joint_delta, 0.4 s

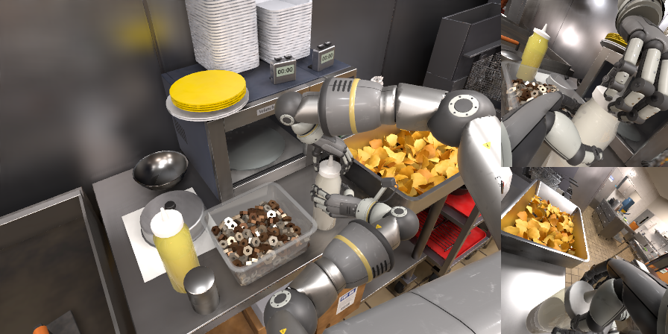R joints 135 24 -126 72 108 -113 156, 637 -245 212, 0 -1 -100, -53 -84 0, 48, tips 5 9 104, 19 68 106, 5 71 105, -10 66 103, -24 65 92. L joints 78 -21 -82 72 -19 -105 164, 625 -242 150, 87 -40 -29, -42 -91 0, 59, tips 12 -7 104, 18 -79 107, 4 -78 105, -11 -76 102, -23 -77 91. Torso joints 213. Camera 179 210 741, 69 -35 -64, -50 -86 -7

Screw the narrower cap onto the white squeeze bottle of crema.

R487478479421588473606485t517537489i497480495m499486497r501494499l500500500 L501496502494499497501483t504463491i499513501m501516499r500508500l500500500
